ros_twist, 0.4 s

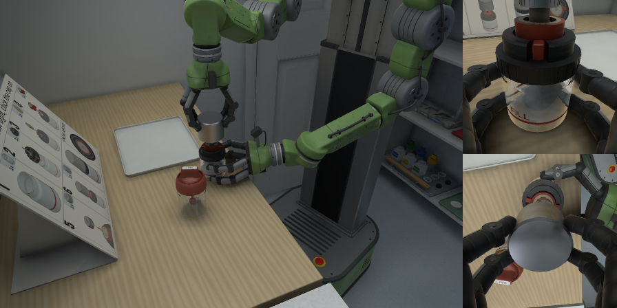R 525 -24 170, 1 0 -100, -89 46 -1, 44, tips 19 -29 145, 18 31 146, -18 32 146, -18 -31 146. L 511 -37 30, 75 -64 -14, -65 -76 0, 57, tips 18 35 145, 18 -39 147, -18 -39 147, -18 35 145. Base. Camera 962 533 571, -55 -61 -58, -74 68 -1

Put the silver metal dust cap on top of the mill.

right_twist: {linear: {x: -0.004, y: 0.002, z: -0.001}, angular: {x: 0.00, y: 0.00, z: 0.00}}
right_gripper: {position: 0.029}
right_thumb: {thumb_x: 0.000, thumb_y: 0.000, thumb_z: 0.000}
right_index: {index_x: 0.000, index_y: 0.000, index_z: 0.000}
right_middle: {middle_x: 0.000, middle_y: 0.000, middle_z: 0.000}
right_ring: {ring_x: 0.000, ring_y: 0.000, ring_z: 0.000}
left_twist: {linear: {x: 0.001, y: 0.000, z: -0.001}, angular: {x: 0.00, y: 0.00, z: 0.00}}
left_gripper: {position: 0.042}
left_thumb: {thumb_x: 0.000, thumb_y: 0.000, thumb_z: 0.000}
left_index: {index_x: 0.000, index_y: 0.000, index_z: 0.000}
left_middle: {middle_x: 0.000, middle_y: 0.000, middle_z: 0.000}
left_ring: {ring_x: 0.000, ring_y: 0.000, ring_z: 0.000}
cmd_vel: {linear: {x: 0.000, y: 0.000}, angular: {z: 0.000}}
